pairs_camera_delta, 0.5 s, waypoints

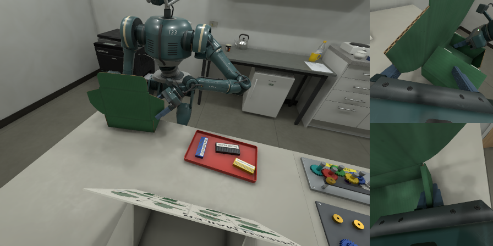R -383 -27 884, -11 99 12, -99 -12 7, 9. L -142 -61 801, -80 60 5, -38 -55 74, 110. Base. Camera 1387, 6 -77 -63

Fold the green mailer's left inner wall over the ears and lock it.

R: position x=-1 y=+6 z=+5 rotation rx=-1.7 ry=+0.1 rz=+0.0 grip=-9 | L: position x=-8 y=+10 z=+24 rotation rx=+7.0 ry=-7.0 rz=-17.4 grip=+1 | base forward=-1 left=+0 turn_left=+0.0
